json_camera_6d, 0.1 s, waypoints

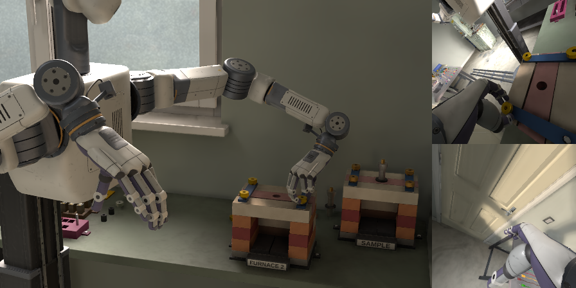R -138 105 1016, -1 95 30, 91 13 -39, 96, tips 15 -12 123, 21 106 124, 4 106 125, -13 107 122, -28 104 102. L 243 149 1824, -1 95 30, 83 -16 53, 28, tips 17 -25 124, 24 -69 126, 6 -67 126, -10 -43 56, -22 -42 51. Base. Camera 896, 0 -95 -30
{"right": {"position": [-0.138, 0.105, 1.016], "rotation": [0.410, -0.272, 0.870, 0.912, 0.128, -0.390], "gripper": 0.096, "thumb": [0.015, -0.012, 0.123], "index": [0.021, 0.106, 0.124], "middle": [0.004, 0.106, 0.125], "ring": [-0.013, 0.107, 0.122], "little": [-0.028, 0.104, 0.102]}, "left": {"position": [0.243, 0.149, 1.824], "rotation": [-0.559, -0.255, 0.789, 0.829, -0.163, 0.534], "gripper": 0.028, "thumb": [0.017, -0.025, 0.124], "index": [0.024, -0.069, 0.126], "middle": [0.006, -0.067, 0.126], "ring": [-0.010, -0.043, 0.056], "little": [-0.022, -0.042, 0.051]}, "base": [0.000, 0.000, 0.000]}

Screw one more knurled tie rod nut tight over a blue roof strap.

{"right": {"position": [-0.139, 0.106, 1.016], "rotation": [0.410, -0.271, 0.871, 0.912, 0.128, -0.390], "gripper": 0.096, "thumb": [0.015, -0.012, 0.123], "index": [0.021, 0.106, 0.124], "middle": [0.004, 0.106, 0.125], "ring": [-0.013, 0.107, 0.122], "little": [-0.028, 0.104, 0.102]}, "left": {"position": [0.241, 0.149, 1.824], "rotation": [-0.999, -0.017, 0.035, 0.038, -0.296, 0.954], "gripper": 0.029, "thumb": [0.016, -0.025, 0.124], "index": [0.024, -0.068, 0.125], "middle": [0.006, -0.069, 0.126], "ring": [-0.010, -0.041, 0.061], "little": [-0.021, -0.040, 0.055]}, "base": [0.000, 0.000, -0.001]}
